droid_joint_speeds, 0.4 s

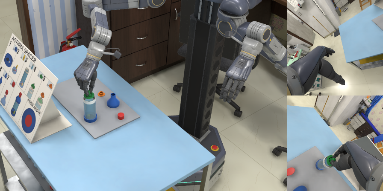R joints 28 87 -86 74 60 -66 46, 644 -112 159, 1 0 -100, 100 9 1, 1, tips 15 35 124, 16 57 125, 6 45 63, -10 42 56, -22 42 51. L joints 87 76 -48 111 79 -98 14, 394 394 275, 0 0 -100, -100 0 0, 96, tips 15 12 123, 21 -106 124, 4 -106 125, -13 -107 122, -28 -104 102. Torso joints 543. Base. Camera 1625 888 1251, -63 -46 -62, -61 79 4

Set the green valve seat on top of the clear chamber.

[0.04, -0.06, -0.03, 0.07, -0.10, 0.06, 0.07, 1.00, 0.000, 0.000, 0.000, 0.000, 0.000, 0.000, 0.000, 0.000, 0.000, 0.000, 0.000, 0.000, 0.000, 0.000, 0.000, 0.00, 0.00, 0.00, 0.00, 0.00, 0.00, 0.00, 0.00, 0.000, 0.000, 0.000, 0.000, 0.000, 0.000, 0.000, 0.000, 0.000, 0.000, 0.000, 0.000, 0.000, 0.000, 0.000, 0.000, 0.000, 0.000, 0.000]
